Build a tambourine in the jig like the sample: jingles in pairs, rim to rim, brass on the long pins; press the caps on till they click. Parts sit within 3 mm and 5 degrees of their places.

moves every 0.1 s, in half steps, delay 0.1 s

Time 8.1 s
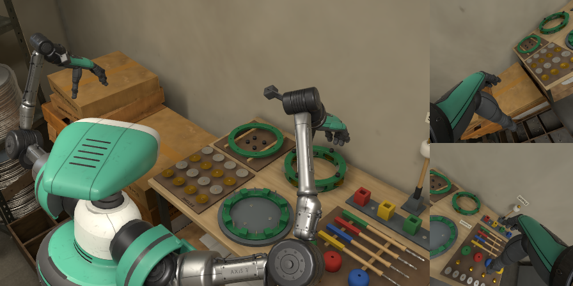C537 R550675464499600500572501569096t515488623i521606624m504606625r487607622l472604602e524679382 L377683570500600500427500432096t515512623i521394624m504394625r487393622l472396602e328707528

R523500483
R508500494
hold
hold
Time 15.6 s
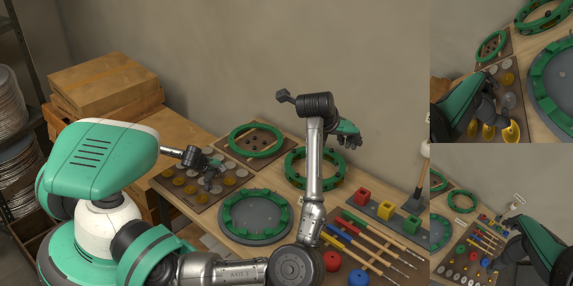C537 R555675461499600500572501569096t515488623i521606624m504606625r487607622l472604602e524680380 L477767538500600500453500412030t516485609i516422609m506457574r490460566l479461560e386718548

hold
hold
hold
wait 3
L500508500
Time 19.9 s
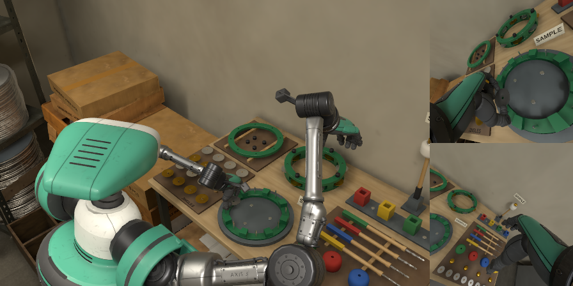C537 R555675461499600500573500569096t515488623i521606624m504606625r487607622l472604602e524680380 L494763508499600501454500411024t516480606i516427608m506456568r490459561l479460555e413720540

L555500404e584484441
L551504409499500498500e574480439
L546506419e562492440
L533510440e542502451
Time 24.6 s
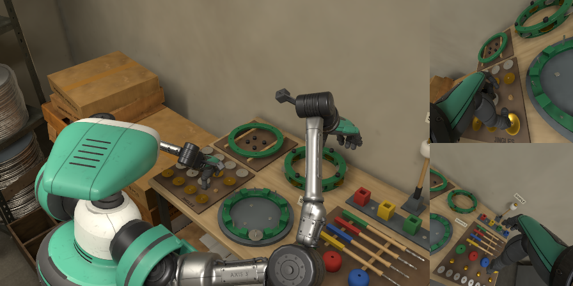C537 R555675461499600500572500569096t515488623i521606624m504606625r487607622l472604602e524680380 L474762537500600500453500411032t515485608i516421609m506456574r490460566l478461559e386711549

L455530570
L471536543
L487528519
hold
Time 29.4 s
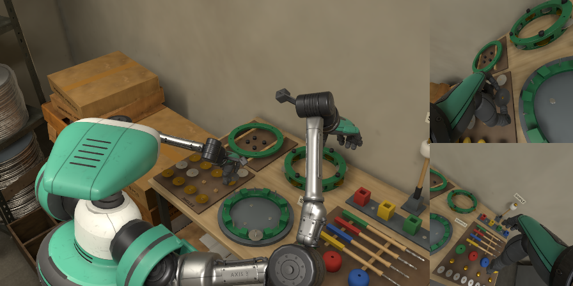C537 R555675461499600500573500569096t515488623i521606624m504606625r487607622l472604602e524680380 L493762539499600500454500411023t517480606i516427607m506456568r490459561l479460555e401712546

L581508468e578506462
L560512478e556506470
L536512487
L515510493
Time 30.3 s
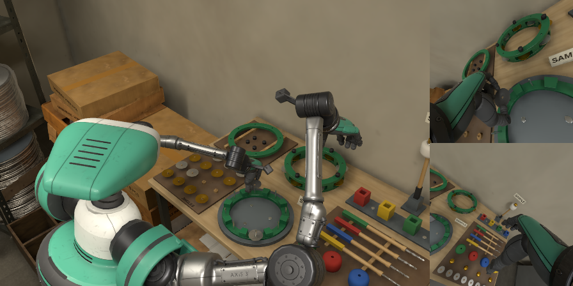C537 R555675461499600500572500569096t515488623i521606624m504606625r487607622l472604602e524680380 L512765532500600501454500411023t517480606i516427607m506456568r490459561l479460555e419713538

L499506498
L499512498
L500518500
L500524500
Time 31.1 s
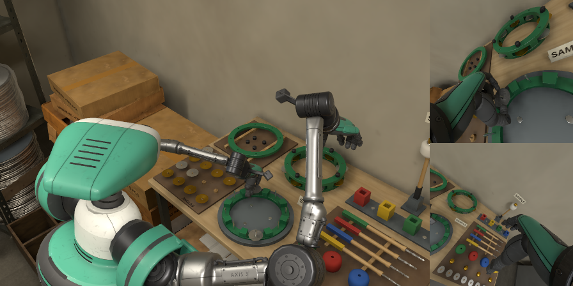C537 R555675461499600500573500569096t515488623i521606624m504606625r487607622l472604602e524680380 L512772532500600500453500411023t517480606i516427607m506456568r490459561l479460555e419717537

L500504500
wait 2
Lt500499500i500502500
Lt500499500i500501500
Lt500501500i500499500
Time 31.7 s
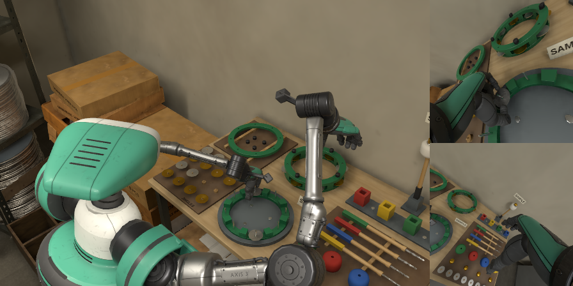C537 R555675461499600500573500569096t515488623i521606624m504606625r487607622l472604602e524680380 L512774532500600500454500411023t517480606i516427608m506456568r490459561l479460555e419718537

Lt500502500i500498500
Lt499503500i500497500
Lt499505502i499495501m500500502r500500501l500500501
Lm500500504r500500502l500501502
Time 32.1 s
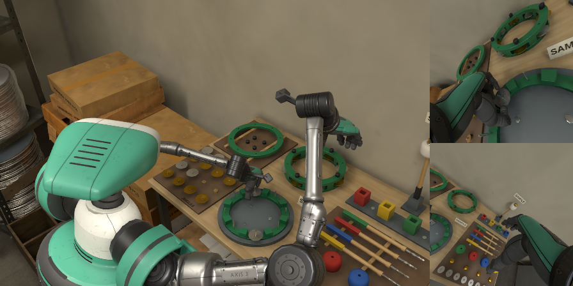C537 R555675461499600500572500569096t515488623i521606624m504606625r487607622l472604602e524680380 L512774532500600500454500411027t516482607i516424608m506456568r490459561l479460555e419718537

Lm500500504l500501503
Lm500500503r500500502
Lm500500502r500500502l500500502
L498490501
L500472500m500500501r500500502
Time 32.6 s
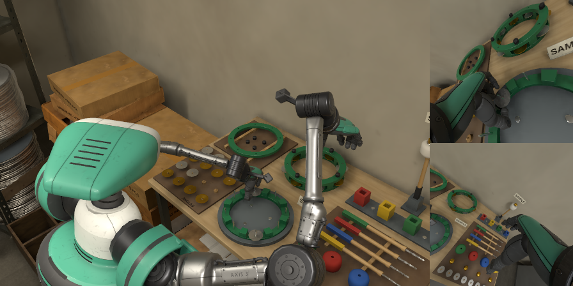C537 R555675461499600500572500569096t515488623i521606624m504606625r487607622l472604602e524680380 L512774532500600500454500411032t516485608i516421609m506457573r490459564l478461558e419717537

L488454508500506500500
L464444520500514500500e453470532
L435452535500522500500e420470545
L415470546500528500500
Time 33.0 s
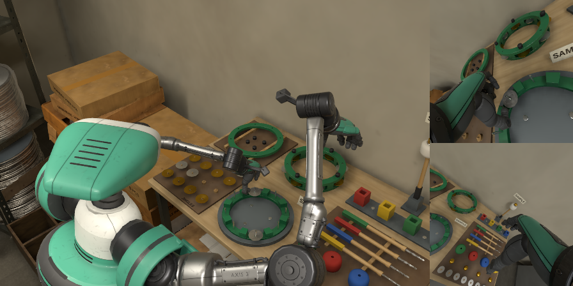C537 R555675461499600500572501569096t515488623i521606624m504606625r487607622l472604602e524680380 L509766534500600501450500414032t516485608i516421609m506457574r490459566l478460559e415714540

L404488550500532500500
L402496552498534501500
L402498552500536503500
L402500552501536502500e370486505
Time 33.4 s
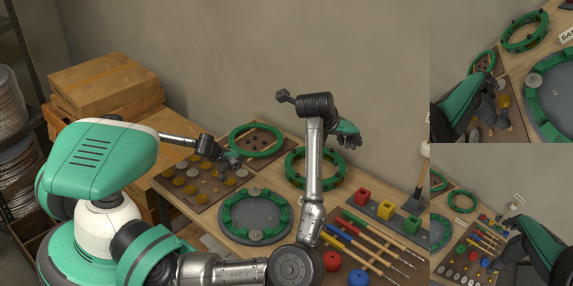C537 R555675461499600500572501569096t515488623i521606624m504606625r487607622l472604602e524680379 L490762543500600501432501427032t516485608i516421609m506457574r490459566l478460559e390711549

L401502553500534500500e371480494
L401504553498532501500
L405512549498532501500
L413522546500530500500
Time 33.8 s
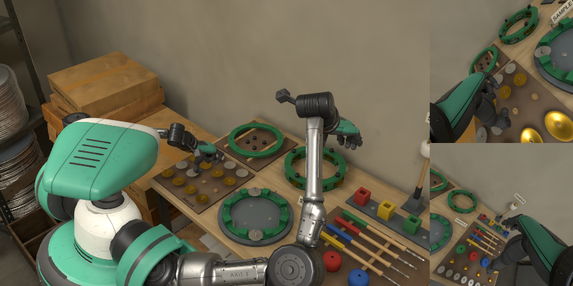C537 R555675461499600500572500569096t515488623i521606624m504606625r487607622l472604602e524680380 L470762554500600501416500446032t516485608i516421609m506457574r490459566l478460559e364708548

L432530537500522500500
L460534524501514502500
L482528510500508503500
L494514502498504501500
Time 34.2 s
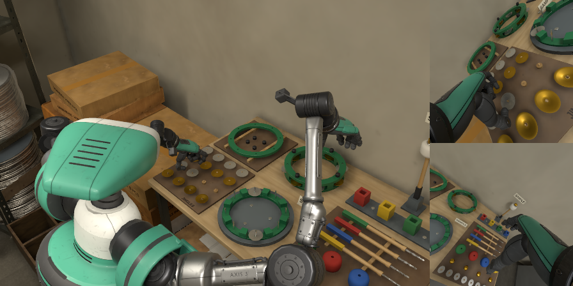C537 R555675461499600500572500569096t515488623i521606624m504606625r487607622l472604602e524680380 L456768562500600501408501460032t516485608i516421609m506457574r490459566l478460559e350708543

hold
L500500500
hold
L502506499
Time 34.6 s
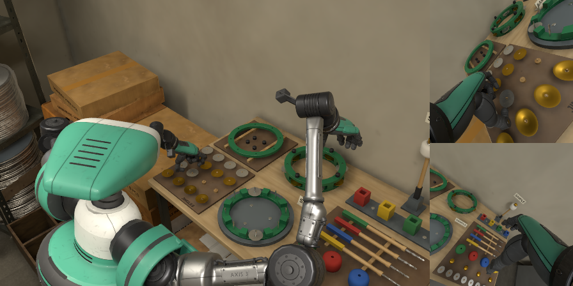C537 R555675461499600500573500569096t515488623i521606624m504606625r487607622l472604602e524680380 L455770562500600500408500462032t516485608i516421609m506457574r490459566l478460559e349708543

L500516497
L500524497
L502526499
L502520499
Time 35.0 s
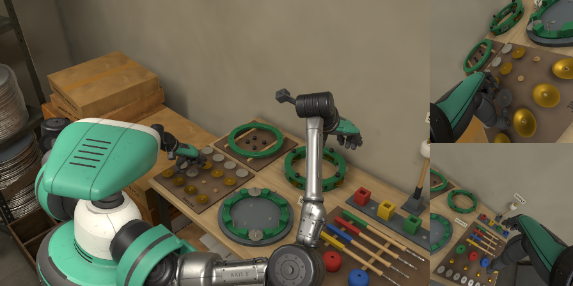C537 R555675461499600500572500569096t515488623i521606624m504606625r487607622l472604602e524680380 L455773562500600500408500462032t516485608i516421609m506457574r490459566l478460559e350709543

hold
L500500500
hold
hold
hold
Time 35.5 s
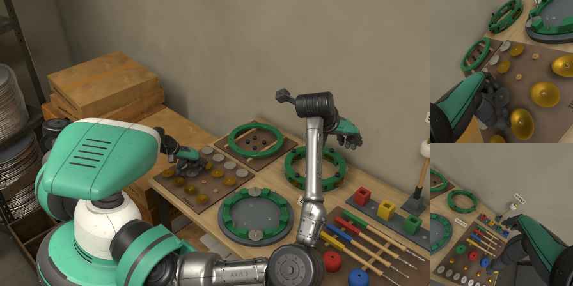C537 R555675461499600500572500569096t515488623i521606624m504606625r487607622l472604602e524680380 L456775562500600500408500462032t516485608i516421609m506457574r490459566l478460559e350710543

Lt500498498i500503499
Lt501492498i501505499
Lt501496498
Lt501496500i501505500
Lt500501500i500501500
Lt500499500i500502499m500500499r500500499
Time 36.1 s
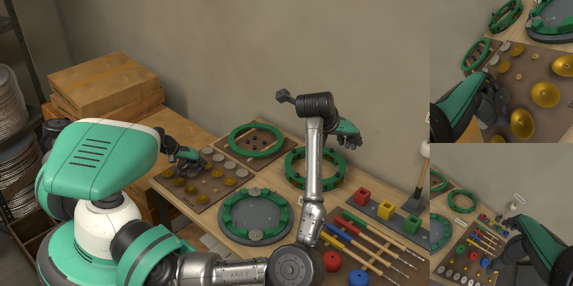C537 R555675461499600500573500569096t515488623i521606624m504606625r487607622l472604602e524680380 L456775562500600500408500462024t517480607i517426608m506457574r490459566l478460559e350710543

Lm500500497r500500497l501500498
Li500503499
Lm500500497r500500497l500500497
Lm500500497r499500498
Lr499499498
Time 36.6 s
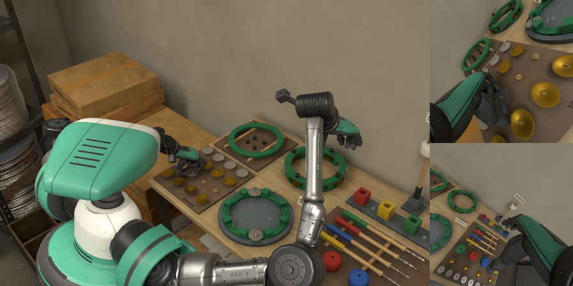C537 R555675461499600500573500569096t515488623i521606624m504606625r487607622l472604602e524680380 L456775562500600500408500462024t516480606i517427607m506457571r491459563l479460557e350710543

Lt500499500
Ll501499499
hold
L500498500
L500494500
L500484500t500498500i500503500
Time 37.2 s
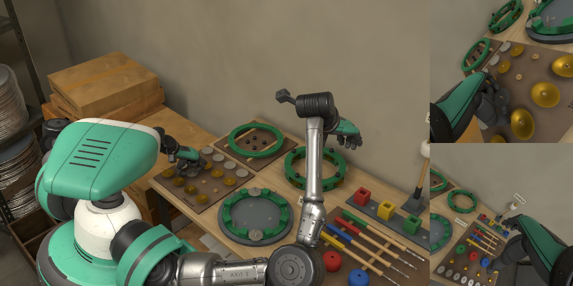C537 R555675461499600500573500569096t515488623i521606624m504606625r487607622l472604602e524680380 L456775562500600500408500462023t516480606i517427607m506457569r490458561l479460555e350710543

L503470497t500498499
L517450489t500497499
L535440476
L559452458
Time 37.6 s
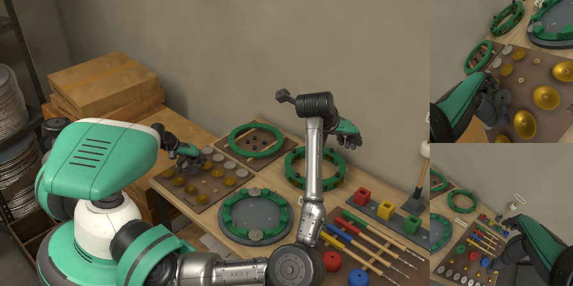C537 R555675461499600500572500569096t515488623i521606624m504606625r487607622l472604602e524680380 L457769561500600500408500462023t516480606i516427608m506457569r490458561l479459555e350709544

L580472445e570498524
L590488439e586502524
L592494438e591504520
L589502435
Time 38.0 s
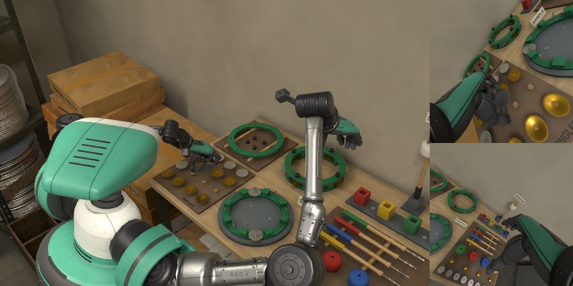C537 R555675461499600500572500569096t515488623i521606624m504606625r487607622l472604602e524680379 L469762552500600500407500462023t516479606i516427608m506457569r490458561l479459555e364708548

L590500436
L590498436
L590498436e600506491
L590500436e599502484
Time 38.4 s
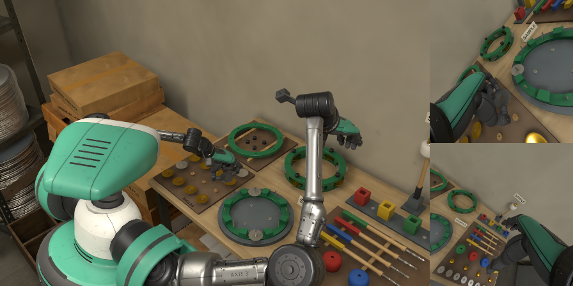C537 R555675461499600500572500569096t515488623i521606624m504606625r487607622l472604602e524680380 L490762538499600501407499462023t516479606i516427608m506457569r490458561l479459555e385711549

L590500436500500497500e598502477
L590500436e597504469
L589498438e597504462
L589498438e593504455
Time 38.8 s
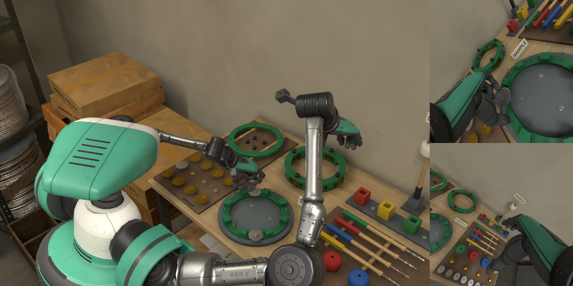C537 R555675461499600500573500569096t515488623i521606624m504606625r487607622l472604602e524680379 L509763524499600501408500462023t516479606i516427608m506457569r490458561l479459555e406711545

L587500436e591504449
L584504439e585502443
L575508446
L557510462
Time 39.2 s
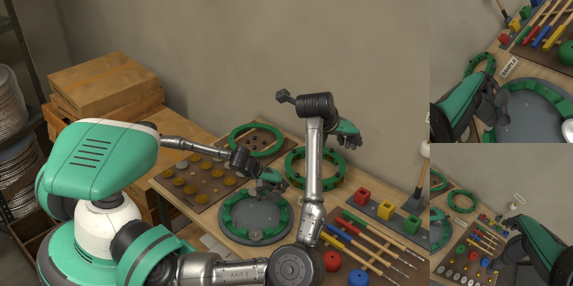C537 R555675461499600500573500569096t515488623i521606624m504606625r487607622l472604602e524680380 L525763513499600501407500462023t516479606i516427608m506457569r490458561l479459555e425712534

L533514477
L513508491
L503502497
hold
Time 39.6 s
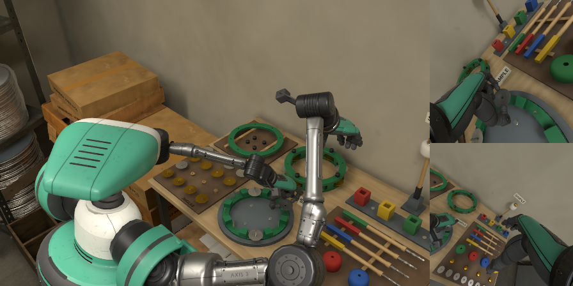C537 R555675461499600500572500569096t515488623i521606624m504606625r487607622l472604602e524680380 L536765505500600501407500462023t516479606i516427608m506457569r490458561l479459555e433713527

hold
L498502501485500492500
L498506504474500485500
L497514505480500488500
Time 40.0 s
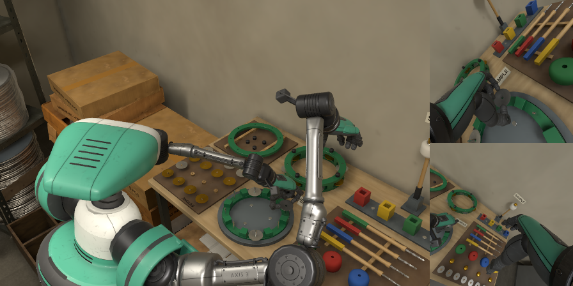C537 R555675461499600500573500569096t515488623i521606624m504606625r487607622l472604602e524680380 L536765505504600495408501462023t516479606i516427608m506457569r490458561l479459555e432714528

L497518503
L499522498
L500524500
L500526500
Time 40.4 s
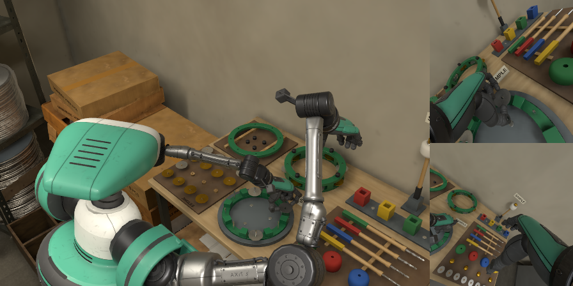C537 R555675461499600500573500569096t515488623i521606624m504606625r487607622l472604602e524680380 L536769505507599489407502462023t516479606i516427608m506457569r490458561l479459555e428718530

L500524500
L500514500
hold
hold
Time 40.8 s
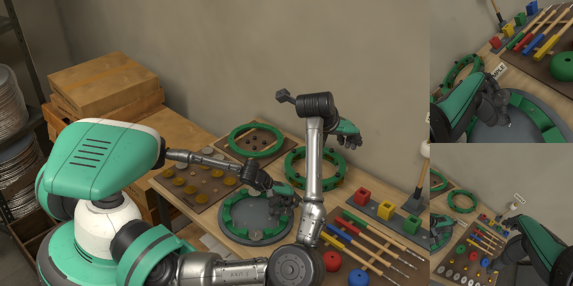C537 R555675461499600500572500569096t515488623i521606624m504606625r487607622l472604602e524680380 L536773505507599489408502462023t516479606i516427608m506457569r490458561l479459555e428721529

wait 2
Lt500499500i500502499
Lt501500500i500501500
Lt500501500i500499500
Lt500502500i500498500
Lt498503500i499497500
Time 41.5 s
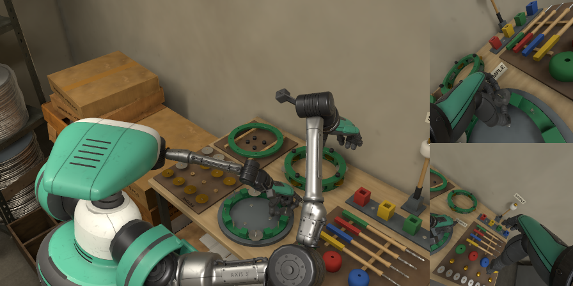C537 R555675461499600500572500569096t515488623i521606624m504606625r487607622l472604602e524680380 L536773505507599489408502462023t517480607i516427608m506457569r490458561l479459555e428721529

Lt499505501i499495500m500500501r500500501l500500501
Lt499504502i499495501m500500503r500501503l500501502
Lm500500504r500502503l500502503
Lm500500504r500501503
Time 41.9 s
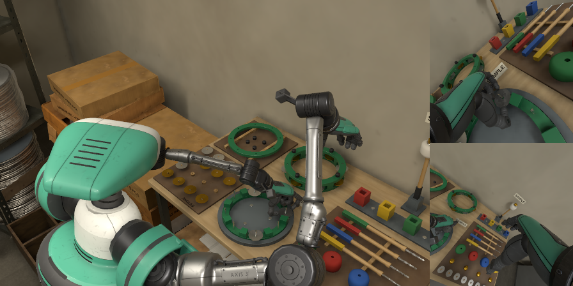C537 R555675461499600500572500569096t515488623i521606624m504606625r487607622l472604602e524680380 L536773505507599489408502462030t515484607i516422608m506457570r490459562l478460556e428721529

Lr500500502l500500502
L500490500r500500502e501488502
L500474500m500500501
L485456505l501500501
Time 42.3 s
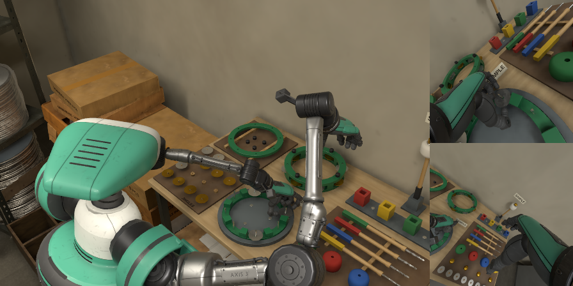C537 R555675461499600500572500569096t515488623i521606624m504606625r487607622l472604602e524680380 L536773505507599488408502462032t515485608i515420609m506457574r490460565l478461559e428720529

L462444511501500502500
L435450519503500503500
L414470526505500503500
L400488530505500503500e419488553
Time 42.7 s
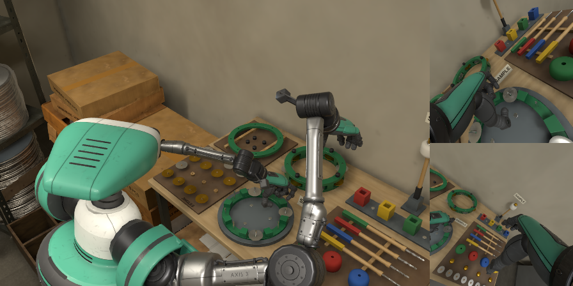C537 R555675461499600500573501569096t515488623i521606624m504606625r487607622l472604602e524680379 L531764507507599489408502462032t515485608i515420609m506457574r490460566l479461560e423715535

L395496531504500505500e412488548
L394498530504500505500e409490541
L396500529504500505500e407492532
L396502529504500505500e404492526
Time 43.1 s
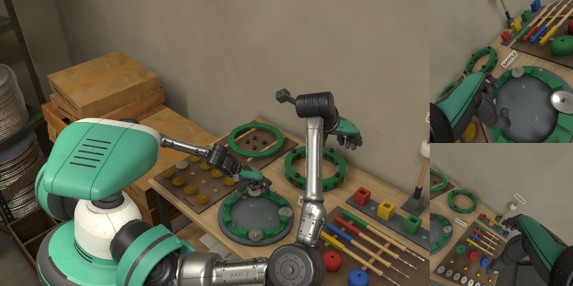C537 R555675461499600500572500569096t515488623i521606624m504606625r487607622l472604602e524680380 L508762514505600493408502462032t515485608i515420609m506457574r490460566l479461560e405713545

L394500530507502505500e402490521
L394502530507502505500e401490513
L395504531505500506500
L400514530504500505500
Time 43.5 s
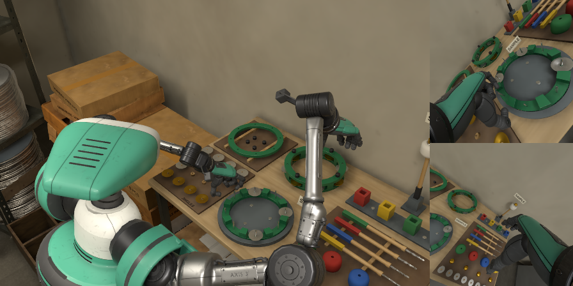C537 R555675461499600500573501569096t515488623i521606624m504606625r487607622l472604602e524680379 L486762520503600497407502462032t515485608i515420609m506457574r490460566l479461560e384712549

L407524527504500505500
L427532520
L458534512503500503500
L483530504
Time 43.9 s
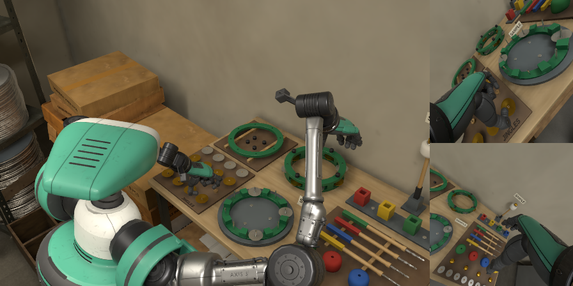C537 R555675461499600500572500569096t515488623i521606624m504606625r487607622l472604602e524680380 L469765525501600500408501462032t515485608i515420609m506457574r490460566l479461560e365711548

hold
hold
L500498500
hold
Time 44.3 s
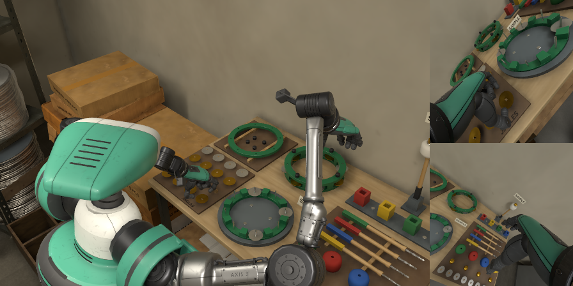C537 R555675461499600500573500569096t515488623i521606624m504606625r487607622l472604602e524680380 L466770526500600501407500462032t515485608i515420609m506457574r490460566l479461560e363712547

hold
L498510501
L497522500
L497526500
L499524498
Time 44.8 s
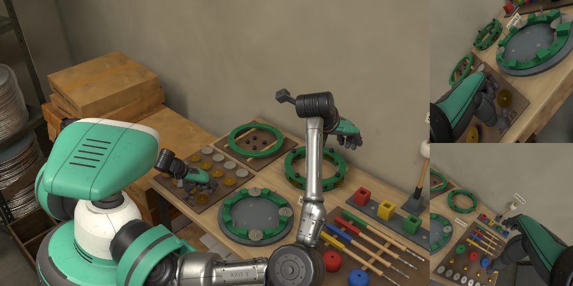C537 R555675461499600500572500569096t515488623i521606624m504606625r487607622l472604602e524680380 L465773526500600501408500462032t515485608i515420609m506457574r490460566l479461560e363713547

L499516498
hold
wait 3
L500498503t501498498i501503498
Lt501492498i501508499
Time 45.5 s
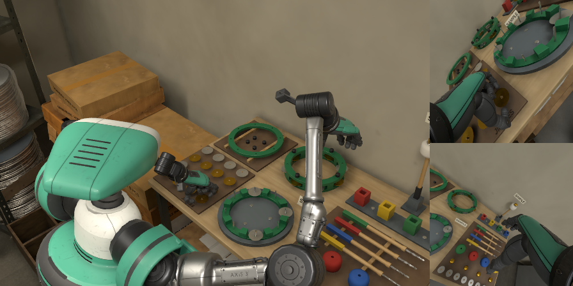C537 R555675461499600500572500569096t515488623i521606624m504606625r487607622l472604602e524680380 L465775526500600501407500462032t515485608i515420609m506457574r490460566l479461560e363714547

L501498502t500498500i500502500
Lt500497499i500502499m500500498r500500498l500500498
Lt500501499i500501499m500499500r501500500l500500499
Lt501499499i501504499m500500498r500500498l500500499
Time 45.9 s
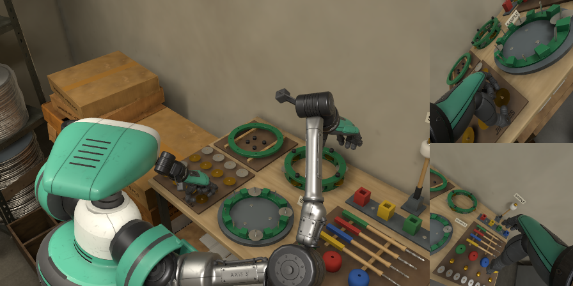C537 R555675461499600500572500569096t515488623i521606624m504606625r487607622l472604602e524680380 L465775526500600501408500462025t516481607i516425608m506457573r490460565l479461559e363714547

Lm500500497r500499498l500499498
Lt501496500i500501500m500500501r500500501l500500501
Lt500499500i500501500m500500501r500500501
Lm500500499r500500499l501500500
Lt499499500i500503500m500500497l501500498
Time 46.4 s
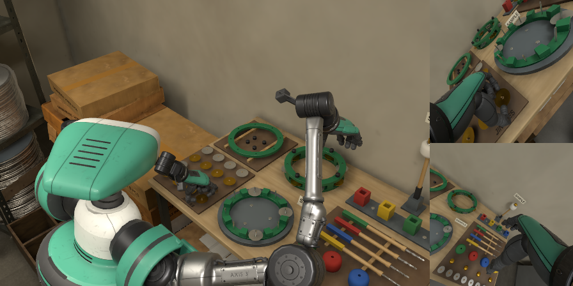C537 R555675461499600500572500569096t515488623i521606624m504606625r487607622l472604602e524680380 L465775526500600501407500462024t517480606i517427607m506456573r490460565l478461559e363714547

Lm500500497r500500497
Lm500500498l500500498
L500500500t500498499m500500498r500499498
L498498501l500499498
L498496501
